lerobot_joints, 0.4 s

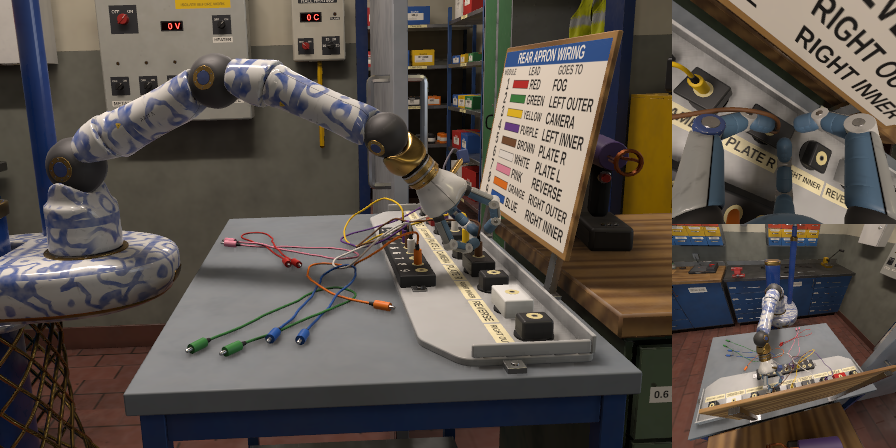R joints 14 57 -10 57 46 34 36, 809 -181 926, 67 7 -73, 10 -99 0, 24, tips 0 -20 132, 18 10 132, -17 10 133. Torso joints 493. Base. Camera 520 -1242 1203, 3 97 -22, 100 -4 -3
{"j1.pos": 14.3, "j2.pos": 57.1, "j3.pos": -9.8, "j4.pos": 56.7, "j5.pos": 45.8, "j6.pos": 33.5, "j7.pos": 35.8, "grip.pos": 17, "thumb_x.pos": 0.0, "thumb_y.pos": -19.8, "thumb_z.pos": 132.1, "index_x.pos": 17.7, "index_y.pos": 10.1, "index_z.pos": 132.1, "middle_x.pos": -16.9, "middle_y.pos": 10.2, "middle_z.pos": 132.7, "t1.pos": 493.1, "forward.pos": 0.0, "left.pos": 0.0, "turn_left.pos": 0.0}

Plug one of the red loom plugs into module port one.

{"j1.pos": 17.0, "j2.pos": 42.1, "j3.pos": -7.3, "j4.pos": 78.1, "j5.pos": 50.9, "j6.pos": 29.7, "j7.pos": 25.0, "grip.pos": 17, "thumb_x.pos": 0.0, "thumb_y.pos": -20.1, "thumb_z.pos": 132.3, "index_x.pos": 17.8, "index_y.pos": 10.0, "index_z.pos": 132.0, "middle_x.pos": -16.8, "middle_y.pos": 10.2, "middle_z.pos": 132.5, "t1.pos": 493.5, "forward.pos": -0.1, "left.pos": 0.0, "turn_left.pos": 0.0}
